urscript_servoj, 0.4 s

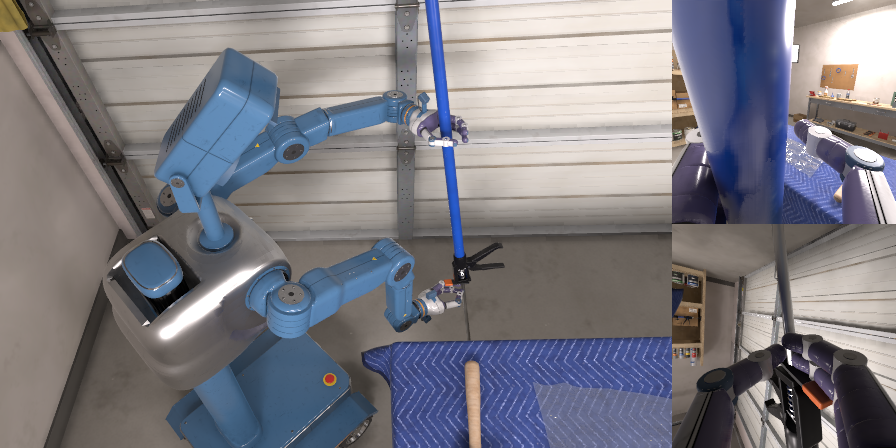R joints 76 3 75 9 77 -99, 645 -293 606, 95 -20 -23, 17 97 -17, 0, tips 0 -7 143, 12 6 145, -12 14 148. L joints 114 -19 33 109 -79 -12, 679 -204 1190, -5 -99 16, -100 6 2, 19, tips 0 18 145, 12 -18 147, -12 -18 147. Torso joints 634. Camera -189 -842 2216, 36 50 -78, 74 -67 -9
servoj([1.3236, 0.0453, 1.3152, 0.1637, 1.3460, -1.7349]) # right
rq_move(255) # right
set_thumb([0.000, -0.007, 0.143]) # right
set_index([0.012, 0.006, 0.145]) # right
set_middle([-0.012, 0.014, 0.148]) # right
servoj([1.9888, -0.3321, 0.5672, 1.9008, -1.3773, -0.2075]) # left
rq_move(217) # left
set_thumb([0.000, 0.018, 0.145]) # left
set_index([0.012, -0.018, 0.147]) # left
set_middle([-0.012, -0.018, 0.147]) # left
set_torso([0.634])

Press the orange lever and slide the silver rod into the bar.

servoj([1.3466, 0.0480, 1.3399, 0.1612, 1.3544, -1.7086]) # right
set_thumb([0.000, -0.006, 0.143]) # right
set_middle([-0.012, 0.006, 0.145]) # right
servoj([2.0141, -0.3395, 0.6091, 1.9125, -1.3810, -0.2289]) # left
rq_move(227) # left
set_thumb([0.000, 0.011, 0.145]) # left
set_index([0.012, -0.019, 0.146]) # left
set_middle([-0.012, -0.019, 0.146]) # left
set_torso([0.635])
